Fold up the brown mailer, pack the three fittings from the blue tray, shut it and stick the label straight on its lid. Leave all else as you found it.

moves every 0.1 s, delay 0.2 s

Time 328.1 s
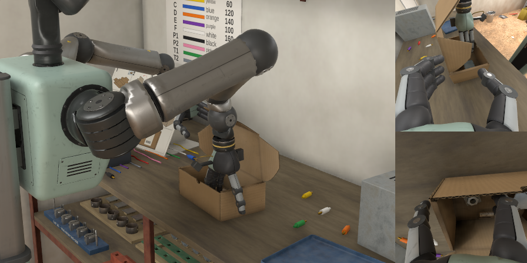C517 R514667654507600505450499587126t500427646i523560651m500574647r477574647e524554586 L497639714529547417406529484073t500546645i523456647m500456647r477456647e402576733

R511452479513499507500i500506498e513486431 L486494494520518483500t500513500i500488500m500488500r500488500
R517452471516499516500i500503499e517501409 L486494493519517484500t500511500i500489500m500489500r500488500e490479496
R521454468517500522500e513515406 L486493492520517484500t500512500i500489500m500489500r500488500e486488499
R520461472515500522500 L486494493518516485500t500512500i500489500m500489500r500489500e485493500
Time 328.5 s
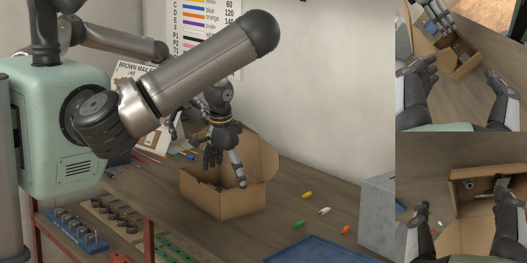C517 R516646648504598521450484585126t500425645i523573647m500574647r477574647e527548558 L490637712523564427417553520102t500561645i523442647m500442647r477442647e397563732

R512477484508500513500 L491496497511510491500t500508500i500489499r500490499e492496500
R503493496502500505500 Lt500506500m500493500r500494500
Lt500503499i500497500r500497500
L499501501
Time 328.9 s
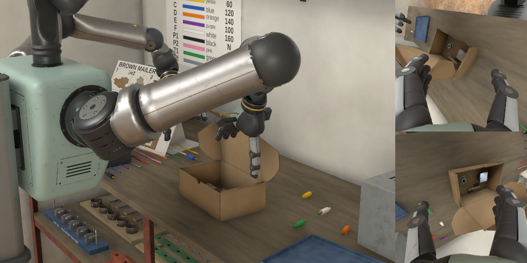C517 R522632638481591538457458580126t500424645i523574647m500574647r477574647e528554536 L485635710524574438434559546126t500573645i523428646m500429647r477428646e392562732

R500499499
Lt500501500
L498497497
L498498497
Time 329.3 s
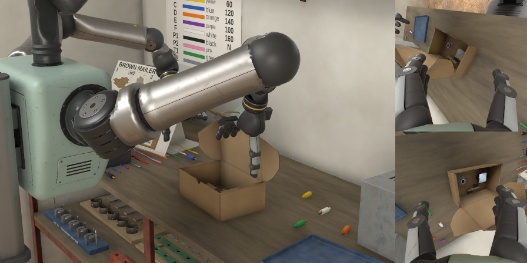C517 R522633639481591537457458580126t500424645i523574647m500574647r477574647e528554537 L485636711523574437433559545126t500575645i523426647m500426646r477426647e392562732

hold
L499499499
R499500499
L499499499
